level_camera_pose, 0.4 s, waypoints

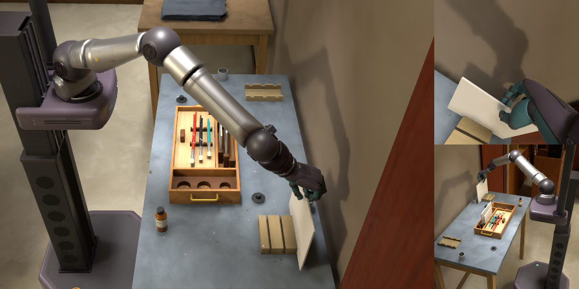R 258 921 819, 11 99 0, 99 -11 1, 15, tips 15 32 124, 24 62 125, 6 62 125, -10 40 66, -22 40 59. Base. Camera 1108, 1 67 74, 100 -2 0
R564730455511599500599489501015t500500500i500500500m500500500r500500500l500500500 B500500500

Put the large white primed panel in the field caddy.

R564732455511599501599489501015t500499500i500501500r500501499 B500501500
